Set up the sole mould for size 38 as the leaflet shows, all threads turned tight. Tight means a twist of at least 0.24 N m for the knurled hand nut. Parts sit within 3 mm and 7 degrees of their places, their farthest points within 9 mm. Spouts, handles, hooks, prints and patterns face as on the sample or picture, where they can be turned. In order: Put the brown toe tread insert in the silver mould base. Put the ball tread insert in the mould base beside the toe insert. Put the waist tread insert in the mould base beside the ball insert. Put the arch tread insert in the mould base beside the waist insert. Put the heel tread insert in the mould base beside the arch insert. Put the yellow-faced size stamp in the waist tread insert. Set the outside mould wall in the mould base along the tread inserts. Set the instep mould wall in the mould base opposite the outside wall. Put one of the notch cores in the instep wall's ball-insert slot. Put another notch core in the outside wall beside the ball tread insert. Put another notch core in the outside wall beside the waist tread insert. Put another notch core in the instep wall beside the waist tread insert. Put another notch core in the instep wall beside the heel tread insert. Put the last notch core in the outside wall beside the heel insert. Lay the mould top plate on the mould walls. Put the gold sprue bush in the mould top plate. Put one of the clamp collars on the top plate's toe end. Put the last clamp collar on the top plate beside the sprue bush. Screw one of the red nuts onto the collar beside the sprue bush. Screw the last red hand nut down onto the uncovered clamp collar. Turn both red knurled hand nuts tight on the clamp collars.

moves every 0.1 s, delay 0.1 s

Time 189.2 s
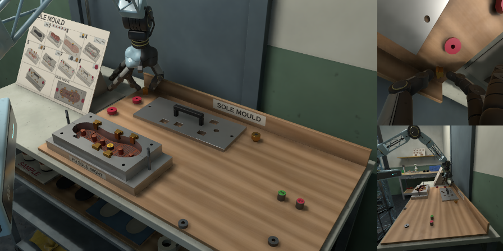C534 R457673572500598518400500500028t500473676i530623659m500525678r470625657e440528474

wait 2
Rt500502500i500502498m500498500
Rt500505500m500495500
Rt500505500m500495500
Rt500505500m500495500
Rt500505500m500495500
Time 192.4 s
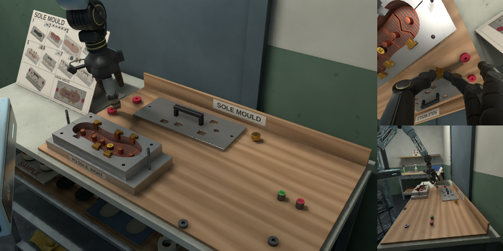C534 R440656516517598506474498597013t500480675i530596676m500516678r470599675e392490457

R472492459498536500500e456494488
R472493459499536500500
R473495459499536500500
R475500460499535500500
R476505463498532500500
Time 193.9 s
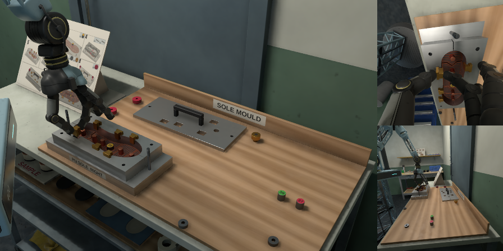C534 R417657481513598488570499571013t500480675i530596676m500516678r470599675e366487451

R500503500
R501503499
R500503499
R500503499
R500505500
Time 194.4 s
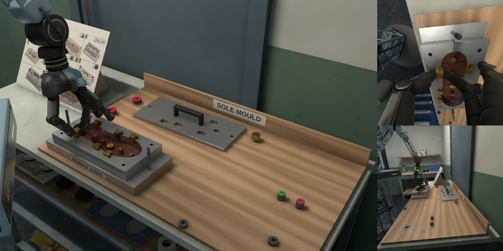C534 R417658481514598487569499572013t500480675i530596676m500516678r470599675e366489452

R500506500
R500504500
hold
R500502500
hold
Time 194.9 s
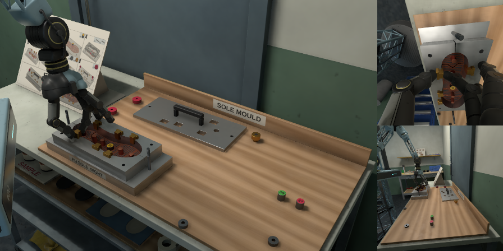C534 R417660481514598487569500572012t500481675i530596676m500516678r470599675e367490453

Rt500509497i500499500m500485494
Rt500503499m500495498
R500503500t500499500i500500501m500501500
Ri500500501
Rt500498500i500499500
Ri500499500m500499499
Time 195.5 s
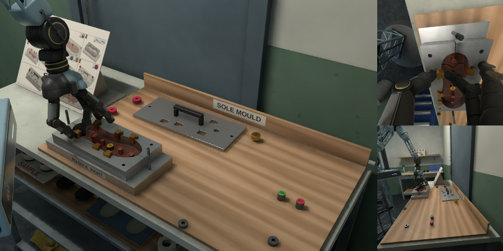C534 R417660481514598487569500572016t500480675i530597676m500519679r470599675e367490454

Rt500496501i500501499m500502500
R500502500t500492501i500507497m500506499r500508495
R500500500t500490502i500513492r500514491
R500494500t500489502i500524484m500503500r500519487
R499486499t500491502r500515489e493492489
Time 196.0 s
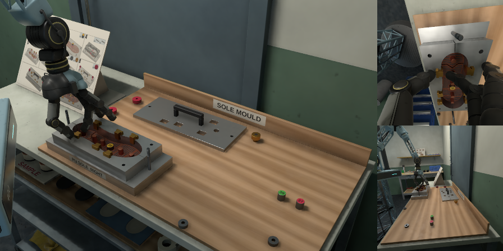C534 R417660481514598487569500572023t500477675i530603673m500523678r470606671e367490454

R500482499t500498501i500513490r500511491e493490485
R500483499t500503500r500507494e494491486
R501490500i500502498
R500496500i500503497
Ri500504496
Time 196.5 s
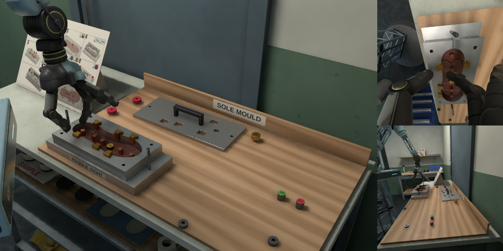C534 R417653481514598488569499572029t500472676i530621660m500524678r470624658e365486448

hold
R500500500
Rt500491503i500499500m500509503r500496503
Rt500470507i500489508m500530506r500485511
Rt500449504i500479514m500544504r500474517
Rt500445497i500482511m500554497r500474516
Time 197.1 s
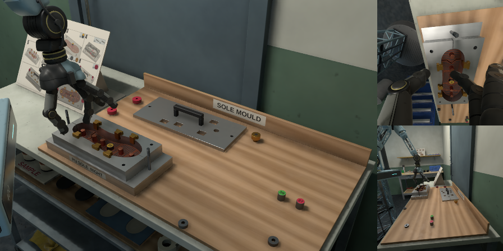C534 R417653481514598487569499572064t500456682i530611668m500543683r470615664e365486448

Rt500462494i500490505m500538494r500480511
Rt500480494i500499500m500522494
Rt500489496r500495502
Rt500493497m500503499
R501499500500501500500t500498499i500498498m500499500r500498500
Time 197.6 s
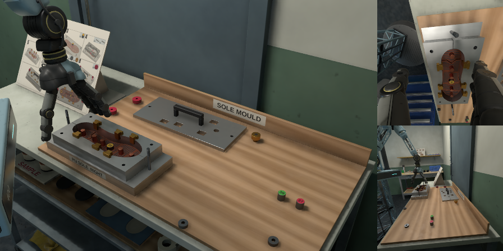C534 R417653481514598487569499572152t500409677i530590680m500590678r470590678e365486448

R505493502501505500500t500505500i500495498m500494500r500495500
R510488505501510500500t500508500i500491498m500491500r500492500
R515489508501516501500t500510500i500492498m500490500r500491500
R519493510501519501500t500509499i500492499m500490500r500490500
R521497511501521501500t500508499i500491499m500490499r500490499
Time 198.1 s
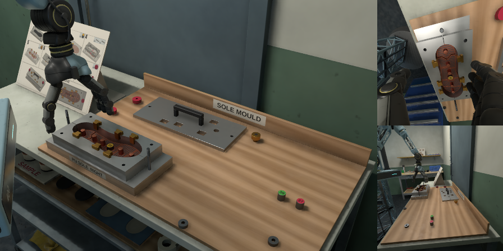C534 R422649483511598487580499559138t500417677i530579679m500579679r470580679e366485447

R521498510501521501500t500507499i500490499m500490499r500490499
R521500510501522500500t500507500i500490500m500490500r500490500
R521500511501522500500t500507500i500490500m500490500r500490500e506512517
R520502510501521500500t500508499i500489500m500489500r500489500e506512517
R520502510502521500500t500508500i500489500m500489500r500489500e508511515
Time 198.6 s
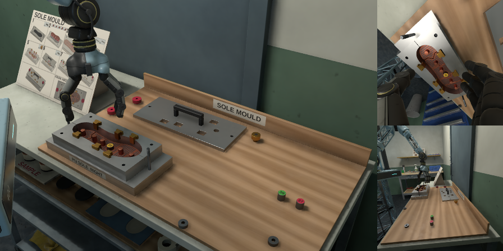C534 R432649489504599485597499525111t500428676i530564678m500563678r470564678e370490455

R521502510502521500500t500509500i500489500m500489500r500489500e510512515
R521502510502521500500t500509500i500489500m500489500r500489500e510512514
R521502510502521500500t500510500i500489500m500488500r500488500e510512514
R521502510502521500500t500510500i500488500m500488500r500488500
R520502510502521500500t500510500i500488500m500488500r500488500
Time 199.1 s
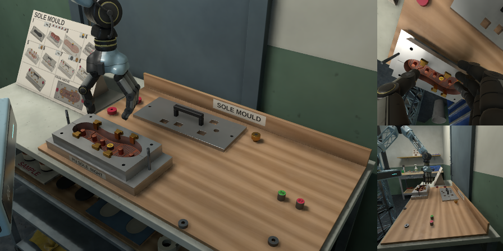C534 R443650494499599487599499487082t500441676i530547678m500546678r470546678e375496462

R520503510501522499500t500510500i500488500m500489500r500488500
R521503509501522499500t500510500i500489500m500489500r500488500
R521503510502521499500t500511500i500490500m500495500r500495500
R520503510502521500500t500511500i500495500m500495500r500495500
R521502510502521499500t500512500i500496500m500496500r500496500e507514513
